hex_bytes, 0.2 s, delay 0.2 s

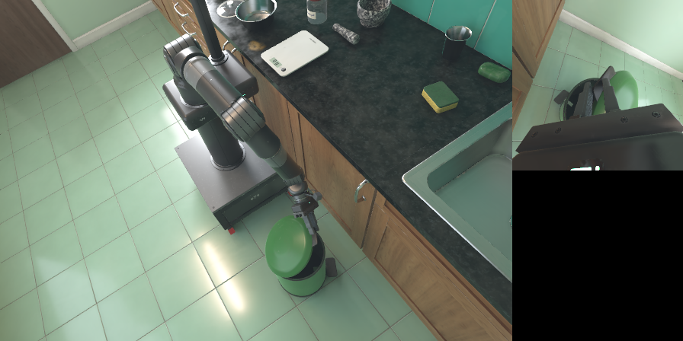R -7 1219 475, 25 59 -77, -52 -59 -62, 20. Camera 1722, -16 83 53, 98 19 0

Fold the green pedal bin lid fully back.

7F590674481F7C3985D8D
